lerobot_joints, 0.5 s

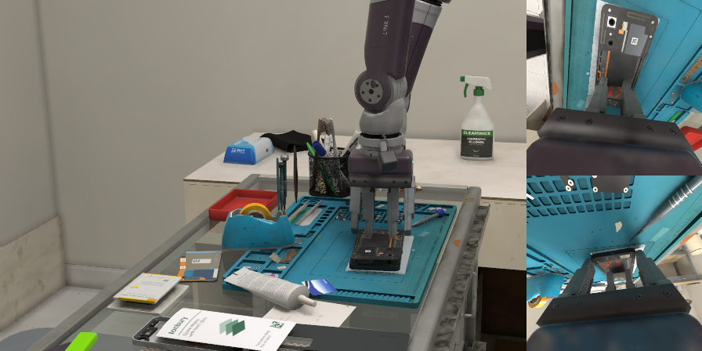R joints -20 43 57 60 76 37 -148, 402 74 25, -8 59 -80, -99 -14 0, 74. L joints -12 41 34 97 0 8 -70, 393 120 37, 0 0 -100, 99 14 0, 25. Torso joints 923. Base. Camera 121 1414 486, 33 -91 -26, -94 -33 -3
{"right_j1.pos": -20.0, "right_j2.pos": 43.4, "right_j3.pos": 56.9, "right_j4.pos": 60.4, "right_j5.pos": 76.1, "right_j6.pos": 37.1, "right_j7.pos": -148.1, "right_grip.pos": 79, "left_j1.pos": -11.9, "left_j2.pos": 40.8, "left_j3.pos": 34.1, "left_j4.pos": 97.0, "left_j5.pos": -0.1, "left_j6.pos": 8.1, "left_j7.pos": -70.1, "left_grip.pos": 27, "t1.pos": 922.7, "forward.pos": 0.0, "left.pos": 0.0, "turn_left.pos": 0.0}

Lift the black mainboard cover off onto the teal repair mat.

{"right_j1.pos": -19.9, "right_j2.pos": 43.4, "right_j3.pos": 56.9, "right_j4.pos": 60.4, "right_j5.pos": 76.1, "right_j6.pos": 37.2, "right_j7.pos": -148.1, "right_grip.pos": 72, "left_j1.pos": -11.0, "left_j2.pos": 40.8, "left_j3.pos": 33.4, "left_j4.pos": 96.5, "left_j5.pos": 0.1, "left_j6.pos": 9.4, "left_j7.pos": -71.6, "left_grip.pos": 24, "t1.pos": 922.8, "forward.pos": 0.0, "left.pos": 0.1, "turn_left.pos": 0.0}
